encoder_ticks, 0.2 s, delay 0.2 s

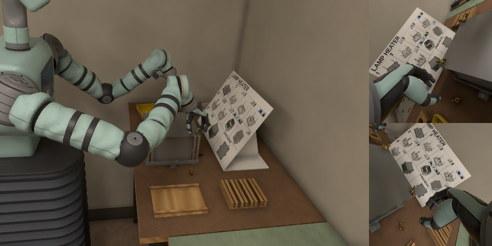R joints 67 31 -47 89 73 -98 74, 568 -47 175, -3 -1 -100, 96 27 -3, 28, tips 13 20 104, 20 61 105, 5 60 105. L joints 40 22 8 93 71 -118 26, 564 271 150, -3 1 -100, -92 39 3, 28, tips 13 -20 104, 20 -60 105, 6 -60 105. Torso joints 302. Base. Camera 298 -986 708, 21 86 -46, 98 -19 8
2814,2402,1508,3066,2884,939,2888,28,13,20,104,20,61,105,5,60,105,2506,2298,2144,3102,2854,705,2347,28,13,-20,104,20,-60,105,6,-60,105,302,0,0,2048

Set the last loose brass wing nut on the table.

2888,2279,1465,2935,2834,842,3128,27,12,20,104,20,59,105,6,60,105,2586,2262,2110,3037,2883,689,2304,28,12,-19,105,20,-59,105,6,-59,105,302,0,0,2048
